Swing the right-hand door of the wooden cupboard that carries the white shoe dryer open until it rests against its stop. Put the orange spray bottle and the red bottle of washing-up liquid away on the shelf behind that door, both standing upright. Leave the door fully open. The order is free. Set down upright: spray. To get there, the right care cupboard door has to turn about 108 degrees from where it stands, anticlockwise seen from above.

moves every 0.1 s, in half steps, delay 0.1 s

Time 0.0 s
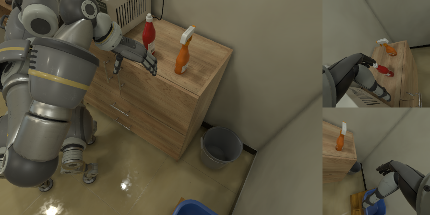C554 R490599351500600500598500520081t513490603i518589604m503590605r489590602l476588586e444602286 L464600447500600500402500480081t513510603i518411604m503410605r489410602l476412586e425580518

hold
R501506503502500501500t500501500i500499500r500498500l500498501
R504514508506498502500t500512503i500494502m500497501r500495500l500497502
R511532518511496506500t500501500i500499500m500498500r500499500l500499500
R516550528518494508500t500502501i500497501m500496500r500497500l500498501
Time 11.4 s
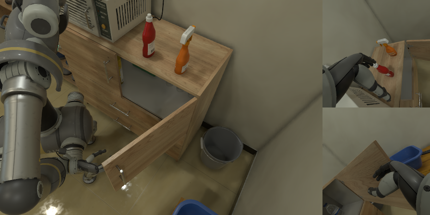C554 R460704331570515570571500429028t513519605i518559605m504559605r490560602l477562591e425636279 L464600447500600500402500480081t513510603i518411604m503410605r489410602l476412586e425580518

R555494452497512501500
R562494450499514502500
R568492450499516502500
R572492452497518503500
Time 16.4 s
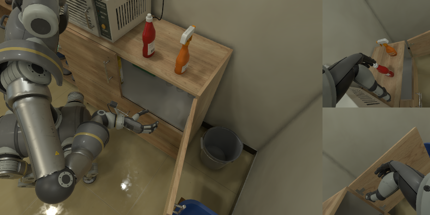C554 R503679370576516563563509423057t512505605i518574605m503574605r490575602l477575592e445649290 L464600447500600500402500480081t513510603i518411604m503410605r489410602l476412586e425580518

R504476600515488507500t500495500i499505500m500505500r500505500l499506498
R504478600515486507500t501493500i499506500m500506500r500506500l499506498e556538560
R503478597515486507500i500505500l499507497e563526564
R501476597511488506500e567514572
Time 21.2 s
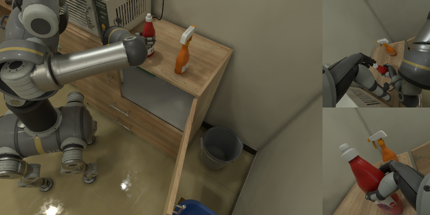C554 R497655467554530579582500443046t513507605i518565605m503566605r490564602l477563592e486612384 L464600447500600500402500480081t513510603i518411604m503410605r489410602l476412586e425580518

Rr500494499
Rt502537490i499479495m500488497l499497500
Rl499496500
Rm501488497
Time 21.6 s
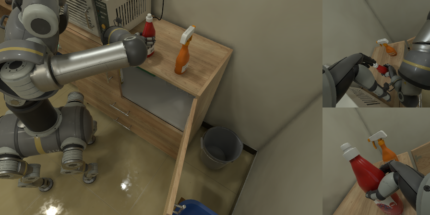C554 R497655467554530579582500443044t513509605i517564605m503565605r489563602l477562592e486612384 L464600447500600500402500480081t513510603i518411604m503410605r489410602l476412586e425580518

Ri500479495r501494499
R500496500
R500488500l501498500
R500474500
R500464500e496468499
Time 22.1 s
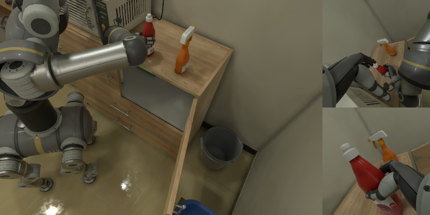C554 R497654467554530578582500443044t512508605i517564605m503564605r489563602l476560592e486612384 L464601447500600500402500480081t513510603i518411604m503410605r489410602l476412586e425580518

R498470499e496470501
R498480499
R500490500
hold
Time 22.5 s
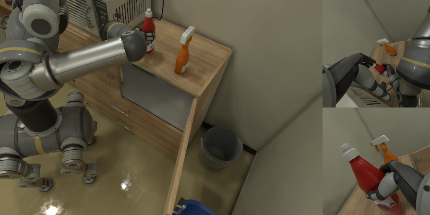C554 R497649467554530578582500443044t512508605i517564605m503564605r489563602l477560592e486606383 L464600447500600500402500480081t513510603i518411604m503410605r489410602l476412586e425580518

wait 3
R498498499
R498496499
hold
hold
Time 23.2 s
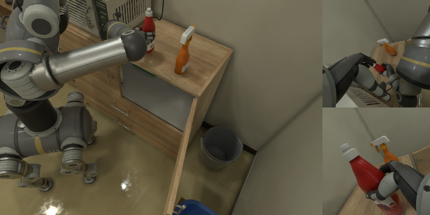C554 R497648467554530579582500443044t512508605i517564605m503564605r489563602l477560592e486606383 L464600447500600500402500480081t513510603i518411604m503410605r489410602l476412586e425580518

hold
R500498487500498500500
R500498473500492500500
R501496446502484501500
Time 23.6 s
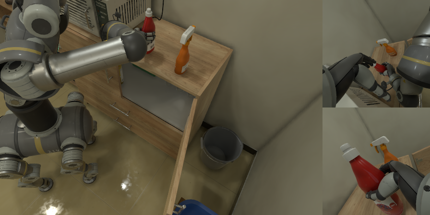C554 R497648464552530580584500445044t512508605i517564605m503564605r489563602l477560592e487605380 L464600447500600500402500480081t513510603i518411604m503410605r489410602l476412586e425580518

R500494422502476501500
R499492403500470500500e502452377
R499492392500466500500e485440361
R499492391500464500500e474456343
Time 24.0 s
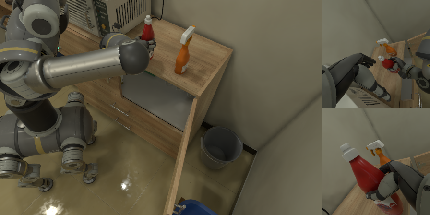C554 R497647448537529588592500461044t512508605i517564605m503564605r489563602l477560592e488600362 L464600447500600500402500480081t513510603i518411604m503410605r489410602l476412586e425580518

R499498391499464502500e462486330
R497512403499468502500e455520337
R492526420500472500500
R486552445501480498500
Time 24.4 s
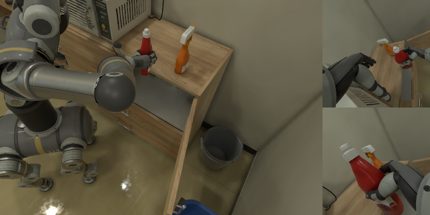C554 R495649426513529595599501486044t512508605i517564605m503564605r489563602l477560592e481596327 L464601447500600500402500480081t513510603i518411604m503410605r489410602l476412586e425580518

R483576467501486498500
R482596484498492499500
R480602490500494500500
R477602493500494500500
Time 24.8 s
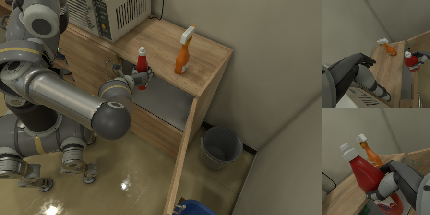C554 R491667419504530595600500495044t512508605i517564605m503564605r489563602l477560592e478610316 L464601447500600500402500480081t513510603i518411604m503410605r489410602l476412586e425580518

R478602495500494500500
R484602503500494500500e500590513
R490602512500496500500e495596515
R497602522500496500500
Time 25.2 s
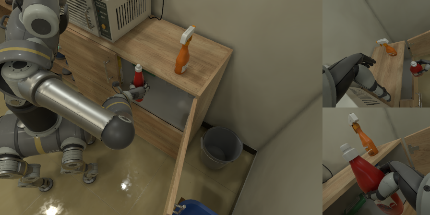C554 R487690419500529596600500500044t512508605i517564605m503564605r489563602l477560592e480629318 L464600447500600500402500480081t513510603i518411604m503410605r489410602l476412586e425580518

R502600532500496500500e499582544
R509596538t501538489l500499500e492582544
R510596541500498500500
R515586547
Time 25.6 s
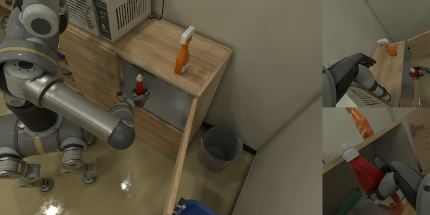C554 R488712427498529596600500502044t512508605i517563605m503564605r489563602l476560592e479648326 L464600447500600500402500480081t513510603i518411604m503410605r489410602l476412586e425580518

R520574557
R527556567497498501500
R533544575
R540536580t504538489i500481495e498528585
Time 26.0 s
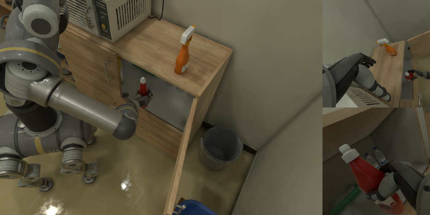C554 R493727440496529596600500504044t511508605i517563605m503564605r489563602l476561592e478661341 L464600447500600500402500480081t513510603i518411604m503410605r489410602l476412586e425580518

R539534582500500500500e492528590
R537528581e481534580
R533528575e467546563
R526530557e463546551
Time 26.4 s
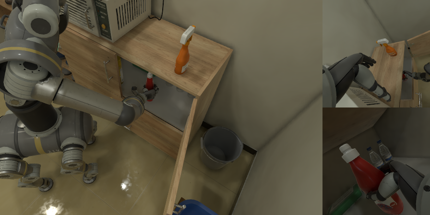C554 R501735458496529596600500504044t511508604i517563605m503564605r489563602l476561592e475668359 L464600447500600500402500480081t513510603i518411604m503410605r489410602l476412586e425580518

R519530538e470532547
R510524520e480518536
R504520508e486512523
R502514501t505538490m500490498e490510512
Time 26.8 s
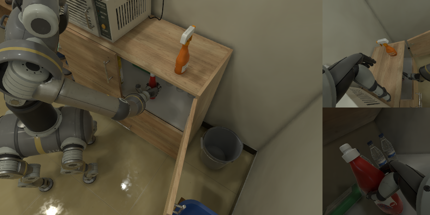C554 R505742466496529596600500504044t511508604i517563605m503564605r489563602l476561592e468676371 L464600447500600500402500480081t513510603i518411604m503410605r489410602l476412586e425580518

R500508500e494506506
Re499502502
R499502497
hold
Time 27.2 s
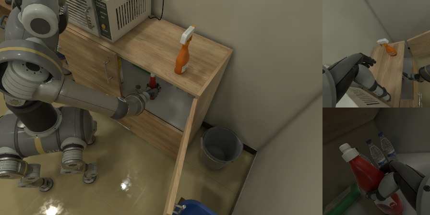C554 R505743466496529596600500504044t513508605i517563605m503564605r490563602l477560592e467677372 L464600447500600500402500480081t513510603i518411604m503410605r489410602l476412586e425580518

hold
Rt501530494i500485497m500492498r500496499
Rt500510499i500495499m500497499r500499500
Rt499500500i500501500m500501500r500501500l500501500
Rt499500500
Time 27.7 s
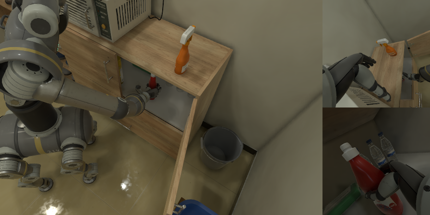C554 R505743466496529596600500504044t514507605i518564605m503564605r490562602l477559592e467677371 L464601447500600500402500480081t513510603i518411604m503410605r489410602l476412586e425580518

Rt499500500i500501500m500501500r500502500l500502500
Ri500501500m500501500l500502500
Rt500499500i500503500m500503500r500504500l500504500
Rt499498500i500505500m500506500r500507500l500507500
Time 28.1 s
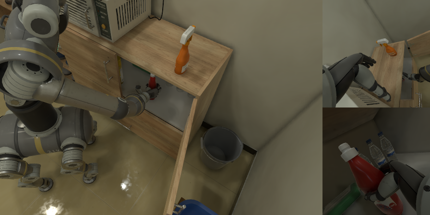C554 R505743466496529595600500504049t514504604i518565605m503565605r490564602l477562592e467677371 L464600447500600500402500480081t513510603i518411604m503410605r489410602l476412586e425580518

R502500492t499497500i500508500m500508500r500510500l500513500
R502500482t499501500i500505500m500504500r500505500l500509500
R501498463t499500500i500506500m500505500r500505500l500506499
R502492448t499497500i500507500m500507500r500506500l500506498
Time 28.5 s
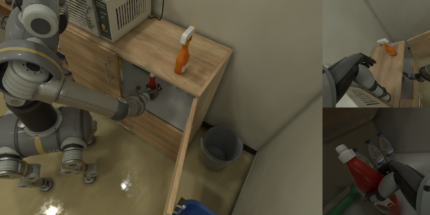C554 R505743463496530595600500504058t513502604i518572605m503572605r490573602l477574592e469676367 L464600447500600500402500480081t513510603i518411604m503410605r489410602l476412586e425580518

R506482435498500506500t500493500i500510500m501510500r500510500l500509496
R508468429496500511500t500493500i500508500m501509500r500509500l500508497
R511450426494498519500l499506497
R513434426492498527500m500502500e540422408
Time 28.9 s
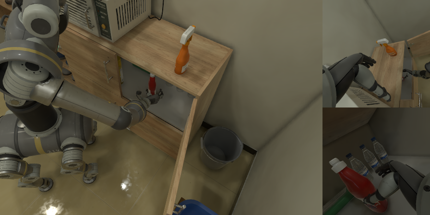C554 R506739450495531595600505503073t512496604i518582605m503582605r489582602l478579590e473672355 L464600447500600500402500480081t513510603i518411604m503410605r489410602l476412586e425580518

R515424427491500529500e538406413
R510420428491502529500e531398422
R509414433490508524500
R508408442491514516500
